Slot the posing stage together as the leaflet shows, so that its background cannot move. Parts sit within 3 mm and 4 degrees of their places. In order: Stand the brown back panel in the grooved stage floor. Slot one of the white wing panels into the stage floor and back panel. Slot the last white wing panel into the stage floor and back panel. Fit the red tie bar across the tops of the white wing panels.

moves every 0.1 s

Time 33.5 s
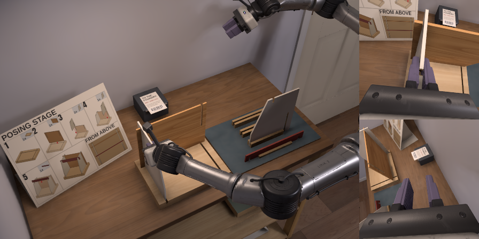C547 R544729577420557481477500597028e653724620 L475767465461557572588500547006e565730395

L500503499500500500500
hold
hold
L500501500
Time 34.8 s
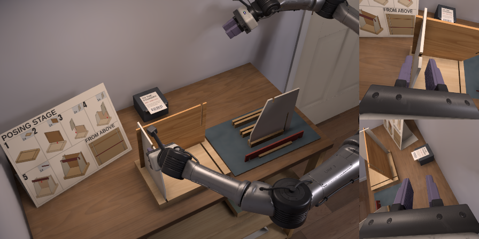C547 R544729577420557481477500597028e653724620 L480760456461557572588501547028e570729388

L524483492500506500500
L533485504500511500500
L542486512500515499500
L547485516500516499500
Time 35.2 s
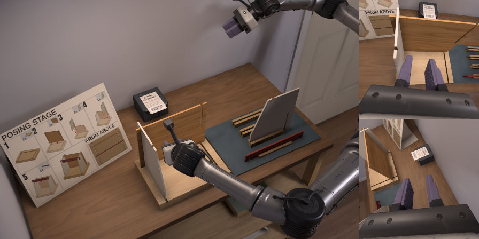C547 R544729577420557481477500597028e653724620 L495754458475557578595500531028e576729380

L550487517500516500500
L551489518500516500500
L551491521500515500500
L550493523500515500500
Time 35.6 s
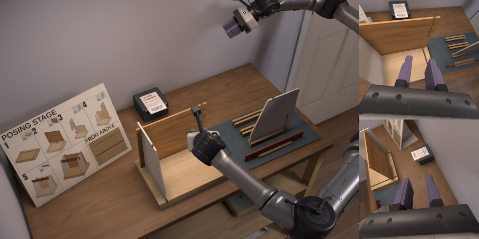C547 R544729577420557481477500597028e653724620 L517749467492558581600501509028e581730375

L549497525501516499500
L548501527501516499500e500497502
L546504529500517499500e495495505
L543505531500518500500e490494510
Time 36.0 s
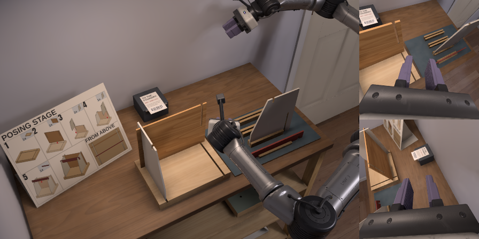C547 R544729577420557481477500597028e653724620 L538750479512557581599500484028e581729375

L539507531500518500500
L535508530500519499500
L532509528500519499500
L529508527500518500500
